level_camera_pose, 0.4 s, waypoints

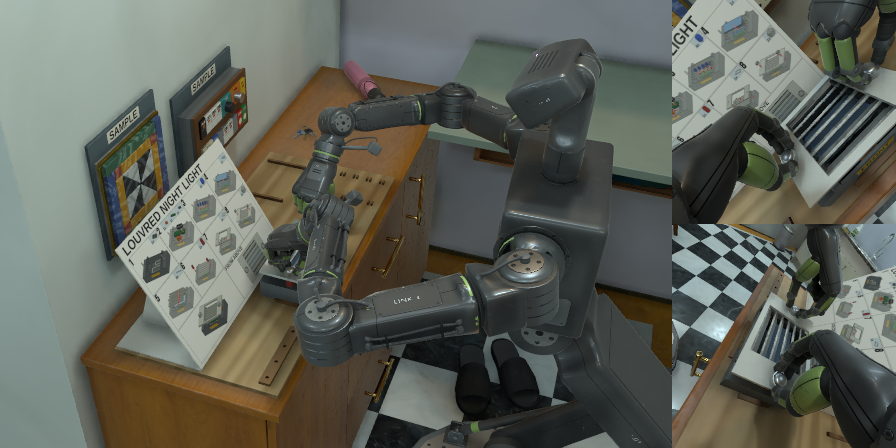R -21 1087 1434, -1 100 -3, -45 -4 -89, 14, tips 14 32 124, 24 62 125, 6 61 124, -9 40 61, -21 39 54. L -75 1085 1279, -3 100 2, 81 4 -59, 14, tips 17 -33 124, 23 -62 124, 6 -63 125, -9 -40 61, -21 -40 55. Base. Camera 1181, 1 61 80, 100 -2 0
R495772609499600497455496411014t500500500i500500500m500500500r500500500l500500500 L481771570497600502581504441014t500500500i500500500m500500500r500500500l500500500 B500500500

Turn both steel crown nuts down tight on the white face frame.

R495772608496600498410496457001t503504499i499498499m500498499r499501497l500501498 L481771570499600504528504404001t498493498i500502500m500504499r500500496l500500497
